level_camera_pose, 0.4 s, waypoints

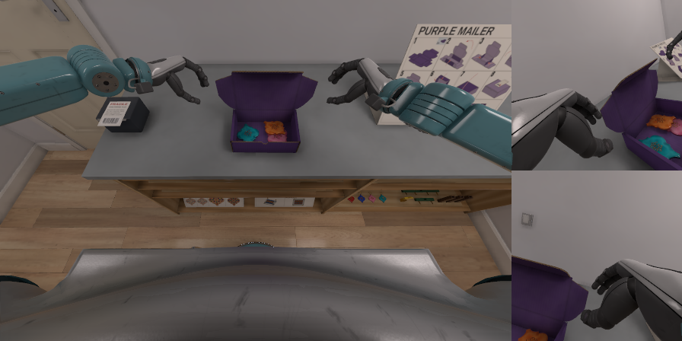R 206 307 399, -50 75 43, 15 -42 90, 42, tips 15 19 124, 21 75 125, 4 75 125. L -161 335 427, 49 86 12, -33 32 -89, 41, tips 15 -19 124, 21 -75 125, 4 -75 126. Base. Head 0 63. Camera 1277, 0 89 45, 100 0 0
R552577350450575543515458590042t500500500i500500500m500500500 L460584357549586512467532411041t500500500i500500500m500500500 B500500500 E500500

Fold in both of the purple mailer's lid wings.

R553579355432569525525491596042i500501500 L461583360572568516501522403042t500501500m500499500
